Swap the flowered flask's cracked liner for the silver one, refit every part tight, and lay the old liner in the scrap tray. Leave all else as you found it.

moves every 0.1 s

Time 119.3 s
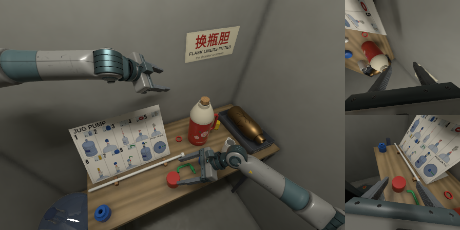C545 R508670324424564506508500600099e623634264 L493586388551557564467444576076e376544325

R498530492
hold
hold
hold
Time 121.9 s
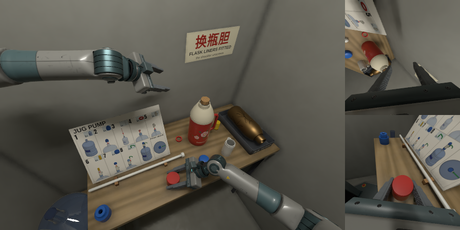C545 R495689322424565501501500600062e610642265 L493586388551557564467444576076e376544325

R501487499500500500490
R501474500500501500490
R502456502500503500500
R503441505500506500500
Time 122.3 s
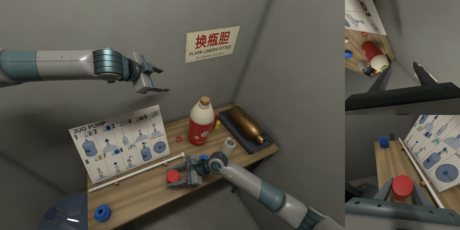C545 R495681322424565502503500600062e612641266 L493586388551557564467444576076e376544325

R506431509500510500500
R507426512500512500500
R508425513500514500500
R508424514500515501500
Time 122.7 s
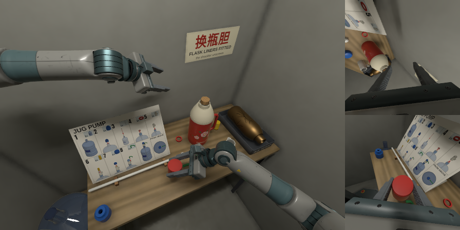C545 R498659326425565512516500599062e615637270 L493586388551557564467444576076e376544325

R508424514500515501500
R509423515501515501500
R509424515500515500500
R510425517500516500500
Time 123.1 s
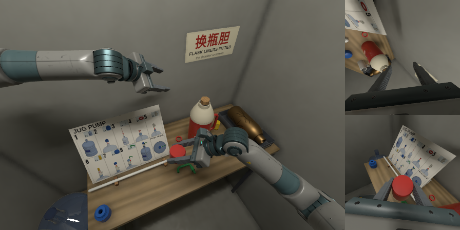C545 R500636331428565524531500595062e615633278 L493586388551557564467444576076e375544325

R513427522500516500500
R517431529500517500500
R523438538500518500500
R528447546500518500500
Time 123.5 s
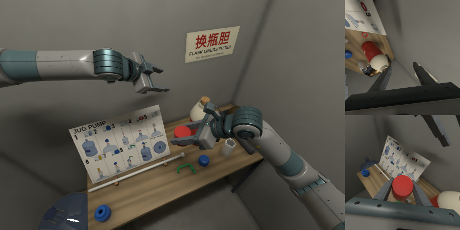C545 R506615341434565536548500588062e612625291 L493586388551557564467444576076e376544325

R533458555501518501500
R536468560501518501500
R539478564501517500500
R540485566500516500500
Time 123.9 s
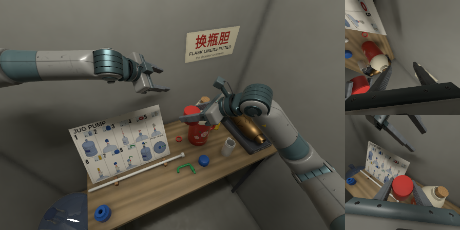C545 R516606359441565548563500578062e614617297 L493586388551557564467444576076e375544325

R541490567500516500500
R541493567501516500500
R541498567501516500500
R540503564501516500500
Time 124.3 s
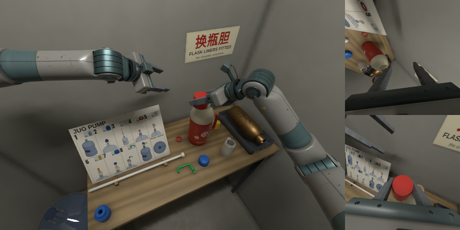C545 R528604380449565557575501566062e615612300 L493586388551557564467444576076e375544325

R535506555501513500500
R527507542501511500500
R517505526
R509503513
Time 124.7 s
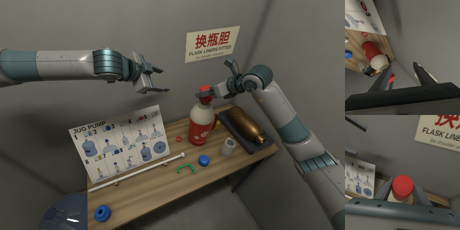C545 R536606393456565562582500558062e615611301 L493586388551557564467444576076e375544325

hold
R501500500
hold
hold
R500506499
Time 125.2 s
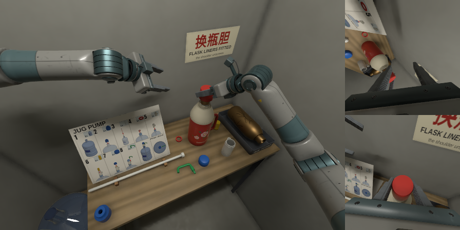C545 R537606394456565563582500557062e615611301 L493586388551557564467444576076e375544325

R501513499
R501520499
R501523499
R501523499
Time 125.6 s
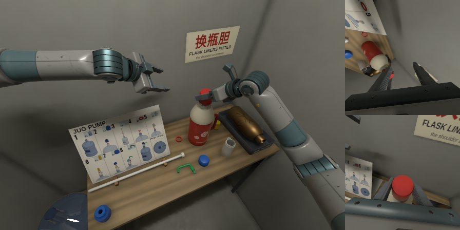C545 R537612394456565563582500557063e615614299 L493586388551557564467444576076e375544325

R500522498
R500520498
R500519498
R501518498
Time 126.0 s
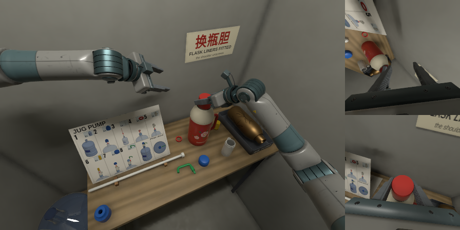C545 R537619394456564563582500557064e615617296 L493586388551557564467444576076e375544325

R501516498
R501514498
R501513498
R501509498
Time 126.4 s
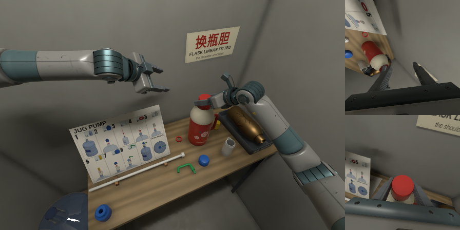C545 R537619395456563564582500557065e615618296 L493586388551557564467444576076e376544326

R501504499
R501500498
R501497498 L501499499
R501496498
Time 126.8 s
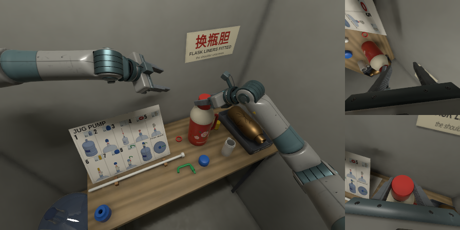C545 R537619395456564563582500557065e615618295 L493586388551557564467444576076e376544325

hold
hold
hold
hold
R500497498499500499531
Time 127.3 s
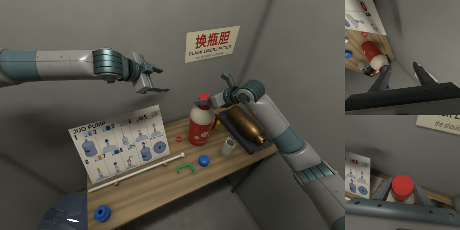C545 R537619394456564563582500557065e615618295 L492586388551557564467444576076e375544325

R500498498
hold
R500501498500500500500
R501499498
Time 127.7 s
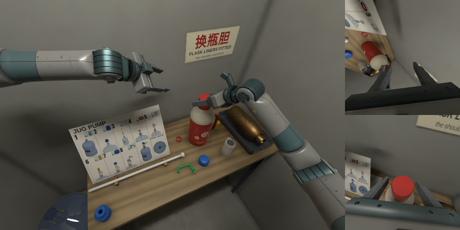C545 R537619394457565562582500557096e615617296 L492586388551557564467444576076e375544325

R504492494
R508482489
R513468481e511489500
R518458473
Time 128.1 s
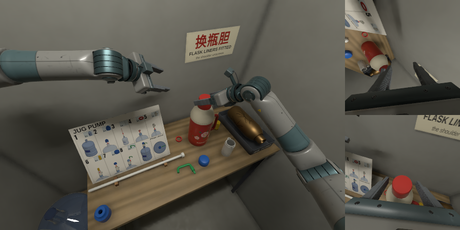C545 R539613391457565563582500557096e617616296 L493586388551557564467444576076e375544325

R524456464
R529459457
R533464452
R535468449
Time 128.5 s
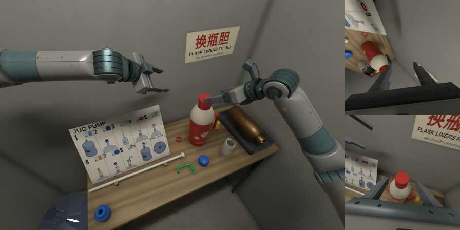C545 R548601379457564563582500557096e625611292 L493587388551557564467444576076e375544325

R535471448
R533473449
R528477457
R522482466
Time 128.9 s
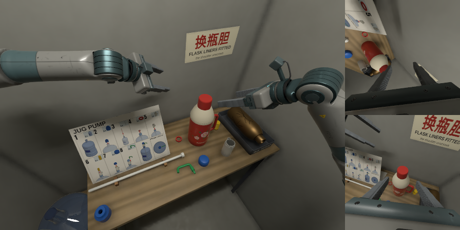C545 R558593365457564563582500557096e637606284 L492586388551557564467444576076e375544325

R513489478
hold
R502498495
hold
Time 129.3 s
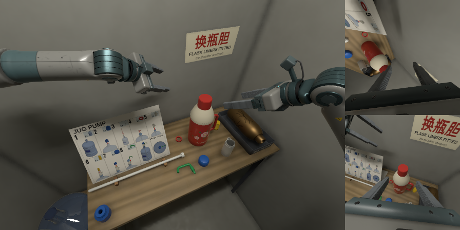C545 R560591361456565563582500557096e641604280 L492587388551557564467444576076e375544325

hold
hold
hold
hold
